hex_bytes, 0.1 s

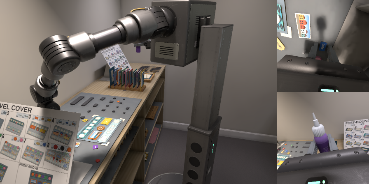R -22 252 1572, -99 14 2, 1 0 100, 32. L -371 587 750, 0 100 0, -24 0 -97, 32. Base. Camera 1467, 0 38 93, 100 0 0

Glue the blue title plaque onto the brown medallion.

800800800800800800FFF7FD801805800800800D7C800800800
